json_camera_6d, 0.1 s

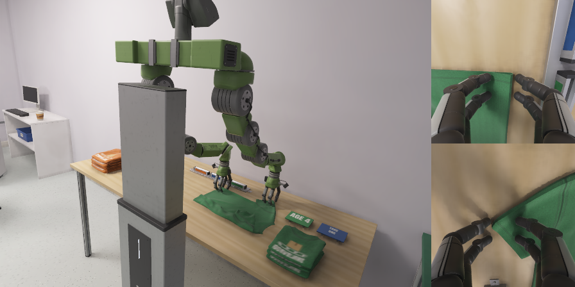R 316 327 1478, -7 96 28, -65 17 -74, 41, tips 19 -28 146, 18 29 146, -18 29 146, -18 -28 147. L 43 275 1592, -6 96 28, 66 -17 73, 40, tips 18 28 146, 18 -29 146, -18 -29 146, -18 28 147. Base. Camera 733, 6 -96 -29
{"right": {"position": [0.316, 0.327, 1.478], "rotation": [0.755, 0.233, -0.614, -0.653, 0.173, -0.737], "gripper": 0.041, "thumb": [0.019, -0.028, 0.146], "index": [0.018, 0.029, 0.146], "middle": [-0.018, 0.029, 0.146], "ring": [-0.018, -0.028, 0.147]}, "left": {"position": [0.043, 0.275, 1.592], "rotation": [-0.750, -0.231, 0.620, 0.659, -0.175, 0.732], "gripper": 0.040, "thumb": [0.018, 0.028, 0.146], "index": [0.018, -0.029, 0.146], "middle": [-0.018, -0.029, 0.146], "ring": [-0.018, 0.028, 0.147]}, "base": [0.000, 0.000, 0.000]}

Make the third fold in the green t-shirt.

{"right": {"position": [0.314, 0.331, 1.477], "rotation": [0.755, 0.232, -0.613, -0.652, 0.174, -0.738], "gripper": 0.034, "thumb": [0.019, -0.024, 0.146], "index": [0.018, 0.025, 0.146], "middle": [-0.018, 0.025, 0.146], "ring": [-0.018, -0.024, 0.147]}, "left": {"position": [0.040, 0.279, 1.591], "rotation": [-0.750, -0.231, 0.620, 0.659, -0.176, 0.731], "gripper": 0.032, "thumb": [0.018, 0.023, 0.146], "index": [0.018, -0.025, 0.146], "middle": [-0.018, -0.024, 0.146], "ring": [-0.018, 0.024, 0.147]}, "base": [0.000, 0.000, 0.000]}
